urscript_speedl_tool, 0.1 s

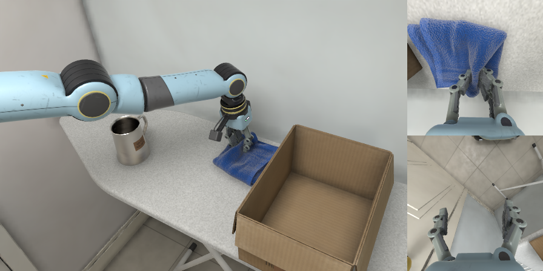R 47 643 35, 0 100 0, -22 0 98, 104. L 50 663 709, 13 99 5, -78 7 62, 8. Camera 1568, -6 65 76, 100 9 0

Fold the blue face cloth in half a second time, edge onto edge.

speedl(in_tool([0.000, 0.000, 0.000, 0.00, 0.00, 0.00]), a=5) # right
rq_move(0) # right
speedl(in_tool([-0.004, 0.013, -0.019, -0.01, -0.01, -0.11]), a=5) # left
rq_move(244) # left
